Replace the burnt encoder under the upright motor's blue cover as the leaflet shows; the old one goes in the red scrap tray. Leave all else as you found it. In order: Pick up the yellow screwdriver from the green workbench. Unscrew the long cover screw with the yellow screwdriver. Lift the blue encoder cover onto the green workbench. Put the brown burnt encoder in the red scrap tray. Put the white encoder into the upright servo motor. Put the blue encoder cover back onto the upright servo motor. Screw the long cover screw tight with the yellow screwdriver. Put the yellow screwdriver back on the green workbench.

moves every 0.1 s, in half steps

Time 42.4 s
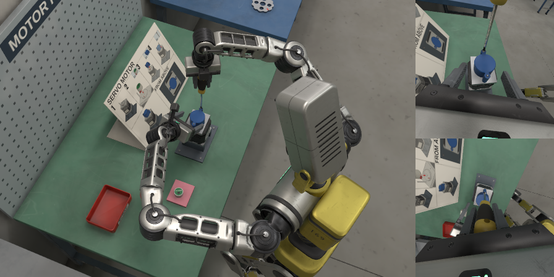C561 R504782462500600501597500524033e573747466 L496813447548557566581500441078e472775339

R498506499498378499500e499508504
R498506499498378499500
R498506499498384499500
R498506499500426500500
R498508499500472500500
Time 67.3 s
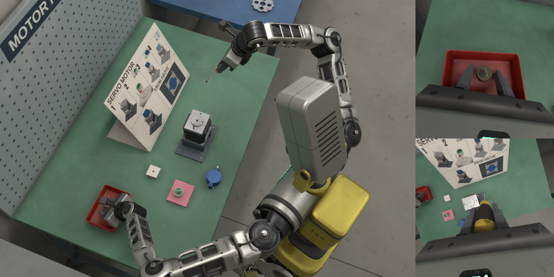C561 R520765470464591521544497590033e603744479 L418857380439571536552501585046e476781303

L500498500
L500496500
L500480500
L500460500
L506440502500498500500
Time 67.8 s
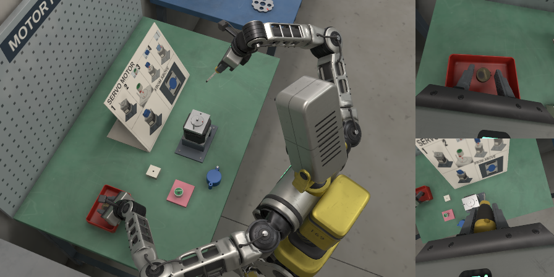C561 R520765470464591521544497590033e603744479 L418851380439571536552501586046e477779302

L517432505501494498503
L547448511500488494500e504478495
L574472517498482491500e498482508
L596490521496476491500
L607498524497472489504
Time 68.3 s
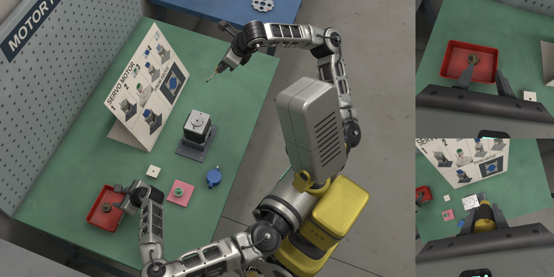C561 R520765470464591521544497590033e603744479 L436841383439575526538499592053e477775301

L613500526498470487500
L613502526498470487503
L616502525498470487500e480494577
L616502525498470487500e482490591
L613500526497472489500
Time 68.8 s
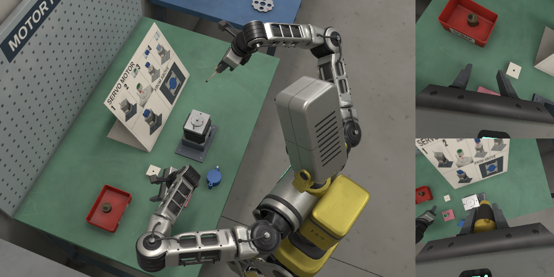C561 R520764470464591521544497590033e603744479 L466841389443582508512498599056e472773319

L609502525497472489504
L598502522497476489500
L580500519498480491500
L557500512498486493500
L535500508499490496500
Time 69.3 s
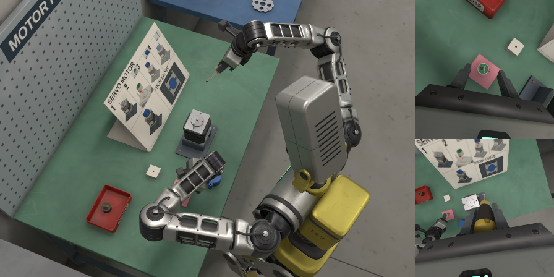C561 R520765470464591521544497590033e603744479 L487841394449586497494500600060e472776340

L517500505
L508500502501498498500
hold
hold
hold
L494520498500502500497
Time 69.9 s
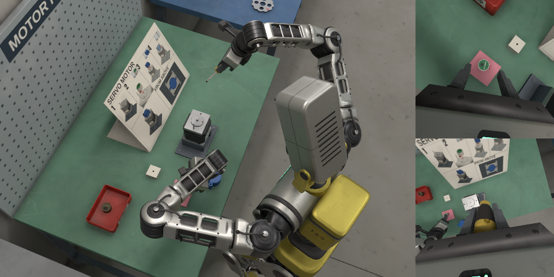C561 R520765470464591521544497590033e603744479 L489841394450587496492500600060e472776342

L488540499500502500494e499516498
L484554498e501520498
L482552497
L484542498
L488530499
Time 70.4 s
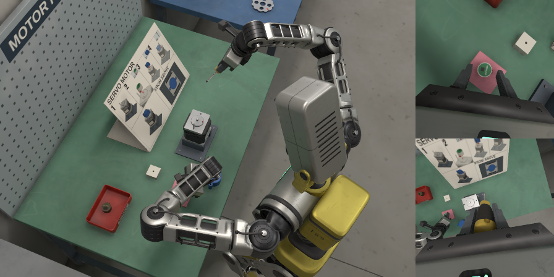C561 R520765470464591521544497590033e603744479 L485853394450587496492500600054e472781341

L494516500
L498504499
hold
L500498500500500500460
L500500500500500500460
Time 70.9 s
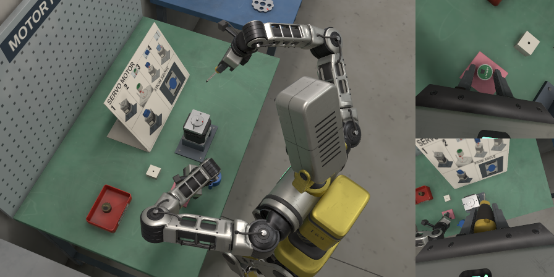C561 R520765470464591521544497590033e603744479 L484855394450587496492500600033e472782340

L500500500500500500460
L500500500500500500490
L500500500500500500490
L500500500500500500490
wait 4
L500478500
L501454504498504499500
L500428521498518499500
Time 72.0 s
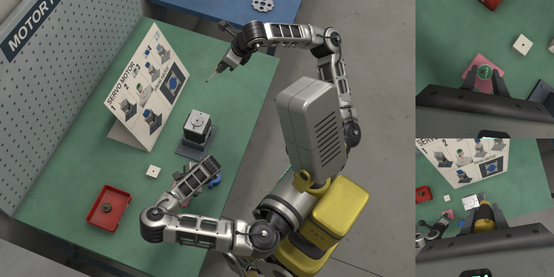C561 R520765470464591521544497590033e603744479 L484849394450587497495501600033e472780340

L500412537497534497500e502442499
L501412563495556496500
L504418582493576496500
L507424591491584495500
L509426592491586493500
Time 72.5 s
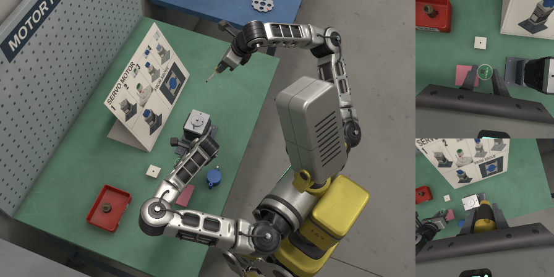C561 R520765470464591521544497590033e603744479 L485827414459589520553506584033e473767340

L514432591495586495500
L518438590499584496500e506478514
L525446588503582497500
L531450588505582497500
L536456585507582496500
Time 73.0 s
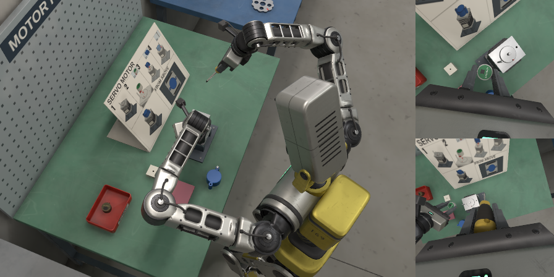C561 R520765470464591521544497590033e603744479 L492811437487590541597503524033e475762346

L539460582509580496500
L539468576509576496500
L537478569509568496500
L526508547507548496500
L515536527504528499500
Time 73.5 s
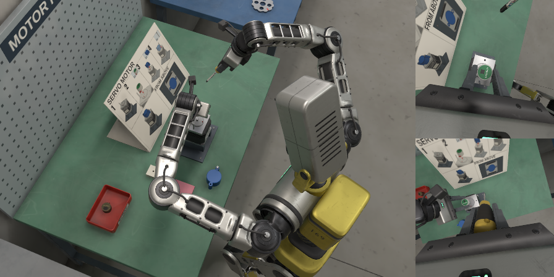C561 R520765470464591521544497590033e603744479 L501808454517587546595499468033e478768358

L505542510502512501500
L501534502
L498520499
L500510500
hold
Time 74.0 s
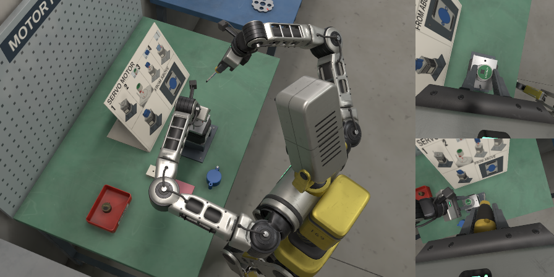C561 R520765470464591521544497590033e603744479 L501814455518587546593500465033e478772359

hold
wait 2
L499506496
L500512494502500499500
L499516496
L499516498
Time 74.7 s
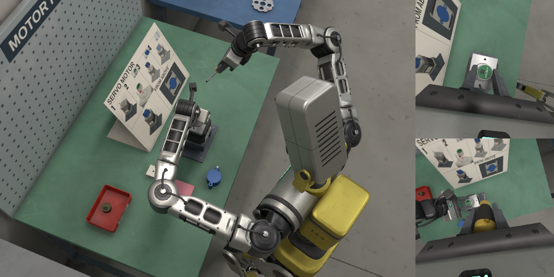C561 R520765470464591521544497590033e603744479 L501816454518586547593500465033e477774358

L498516499
L500516500
L500516500
L500516500
L500510500
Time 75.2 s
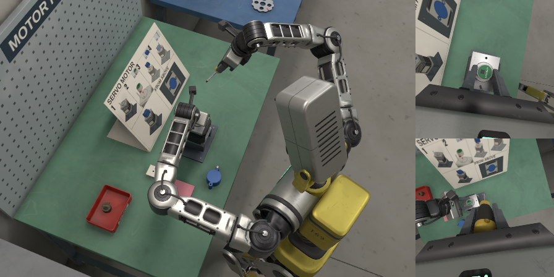C561 R520765470464591521544497590033e603744479 L501820454518586547593500465033e477776357

hold
hold
L501504498498500499513
hold
L500502500500500500500
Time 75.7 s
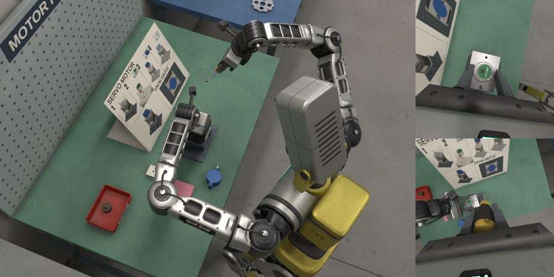C561 R520765470464591521544497590033e603744479 L501821454518586547593499465046e477776357

hold
L499488498
L497466495
L496446486502502501505
L496438476504504499500
L494454461512508495522
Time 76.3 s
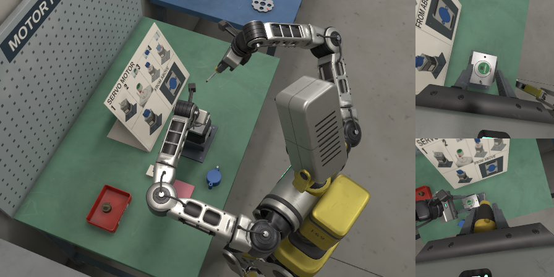C561 R520765470464591521544497590033e603744479 L500811451519586548593500463051e476772354

L496496441520514487500
L503536424525518484512
L513562412527518485500e487562378
L524574409522516488500e500560384
L532580409517512490500e511554389
